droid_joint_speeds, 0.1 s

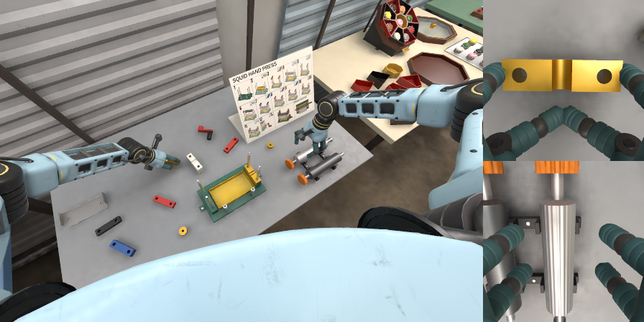R joints 85 58 -123 86 95 -52 5, 457 -353 113, -2 7 -100, 94 35 0, 57, tips 18 -38 131, 19 35 131, -19 36 131, -19 -36 131. L joints 70 36 -119 69 -99 28 -76, 546 227 38, 28 -16 -95, -49 -87 0, 83, tips 19 48 131, 19 -51 131, -19 -5 124, -19 5 124. Torso joints 911. Base. Camera 119 -14 742, 46 -10 -88, -21 -98 0

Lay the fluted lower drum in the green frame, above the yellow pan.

[-0.17, -0.03, 0.07, -0.33, 0.09, 0.08, -0.29, 0.44, 0.000, 0.000, 0.000, 0.000, 0.000, 0.000, 0.000, 0.000, 0.000, 0.000, 0.000, 0.000, 0.00, 0.00, 0.00, 0.00, 0.00, 0.00, 0.00, 0.39, 0.000, 0.000, 0.000, 0.000, 0.000, 0.000, 0.000, 0.000, 0.000, 0.000, 0.000, 0.000, 0.000, 0.000, 0.000, 0.00]
